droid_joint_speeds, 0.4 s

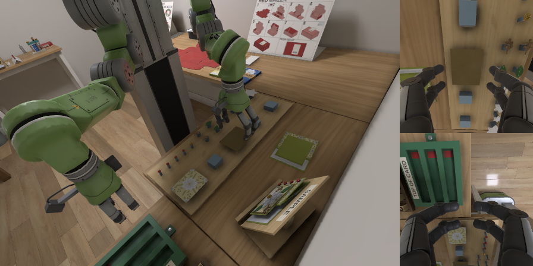R joints 41 -23 96 35 127 141 -96, 388 -455 909, 0 4 -100, -100 -1 0, 22, tips 18 -19 131, 18 19 130, -18 19 131, -18 -19 130. L joints -37 -16 87 35 48 -132 86, 425 -61 878, 0 0 -100, -100 -1 0, 84, tips 18 50 147, 18 -50 147, -18 -50 146, -18 50 147. Torso joints 683. Base. Camera 731 -429 1312, -60 43 -67, 70 69 -18

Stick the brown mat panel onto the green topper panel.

[0.00, 0.00, 0.00, 0.00, 0.00, 0.00, 0.00, 0.83, 0.000, 0.000, 0.000, 0.000, 0.000, 0.000, 0.000, 0.000, 0.000, 0.000, 0.000, 0.000, 0.00, 0.00, -0.09, 0.03, -0.07, 0.10, -0.06, 0.33, 0.000, 0.000, 0.000, 0.000, 0.000, 0.000, 0.000, 0.000, 0.000, 0.000, 0.000, 0.000, 0.000, 0.000, 0.000, 0.000]
